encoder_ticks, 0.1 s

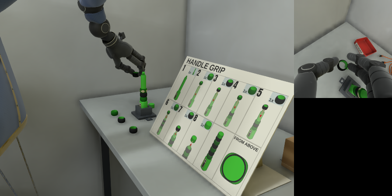R joints 124 -8 -104 118 -54 -23 -112, 560 382 167, 50 46 -73, 81 -54 21, 21, tips 0 -22 176, 15 19 177, -15 24 178. Torso joints 545. Camera 521 -776 431, 7 94 -32, 100 -8 0
3460,1953,865,3396,1432,1791,770,21,0,-22,176,15,19,177,-15,24,178,545

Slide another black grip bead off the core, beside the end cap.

3423,1919,823,3388,1450,1736,774,7,0,-20,175,15,20,177,-15,20,177,545
